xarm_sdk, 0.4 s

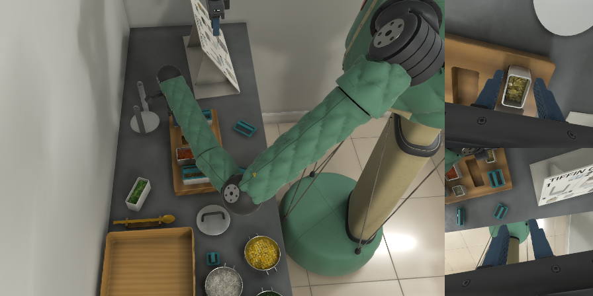R 601 -26 1201, 0 0 -100, 37 -93 0, 30. L 730 108 868, 0 0 -100, 37 -93 0, 46. Base. Camera 317 1024 2017, 14 -57 -81, -97 -24 -1
right.set_servo_cartesian([601.3, -25.9, 1200.6, 179.9, 0.1, 21.6])
right.set_gripper_position(230)
left.set_servo_cartesian([729.7, 108.2, 868.1, 180.0, 0.2, 21.5])
left.set_gripper_position(352)
base.move(0.0, 0.0, 0.0)

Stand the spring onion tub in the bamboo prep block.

right.set_servo_cartesian([601.0, -26.2, 1200.7, 179.8, 0.1, 21.6])
left.set_servo_cartesian([734.4, 156.2, 905.5, 180.1, 0.4, 30.6])
base.move(0.0, 0.2, 0.0)
